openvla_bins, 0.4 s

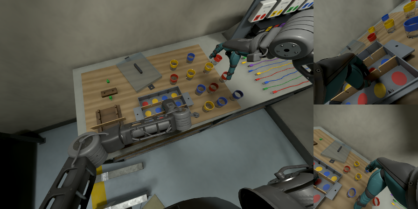R 258 -156 475, -1 40 92, -34 -86 38, 96, tips 15 -12 123, 24 105 124, 6 106 125, -10 40 66. L 71 34 691, -5 37 93, 32 88 -34, 14, tips 15 -32 124, 23 -61 125, 6 -61 125, -10 -40 66. Base. Camera 698, 0 -40 -91

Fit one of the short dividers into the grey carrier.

128 129 128 128 128 128 255 128 128 128 128 128 128 128 128 128 128 128 128 128 128 128 128 128 128 36 128 128 128 128 128 128 128 128 128 128 128 128 128 128 128
